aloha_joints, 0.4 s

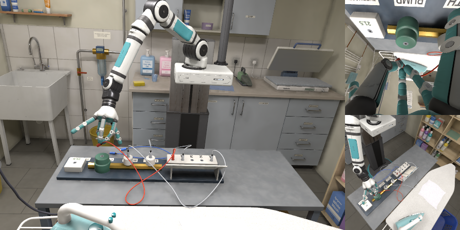R joints 48 51 97 -89 -23 10, 579 -435 156, 62 -11 -78, 65 63 42, 5, tips 0 -10 146, 113 -36 129, 7 8 147, -7 9 147, -113 -36 129. Torso joints 892. Base. Camera 1527 -186 706, -91 5 -40, 3 100 6
[0.844, 0.885, 1.698, -1.560, -0.401, 0.177, 0.03, 0.000, -0.010, 0.146, 0.113, -0.036, 0.129, 0.007, 0.008, 0.147, -0.007, 0.009, 0.147, -0.113, -0.036, 0.129, 0.892, 0.000, 0.000, 0.000]

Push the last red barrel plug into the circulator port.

[0.927, 0.966, 1.624, -1.629, -0.641, 0.368, 0.02, 0.000, -0.010, 0.147, 0.113, -0.037, 0.129, -0.007, 0.006, 0.141, 0.006, 0.008, 0.142, -0.113, -0.037, 0.129, 0.892, 0.000, 0.000, 0.000]
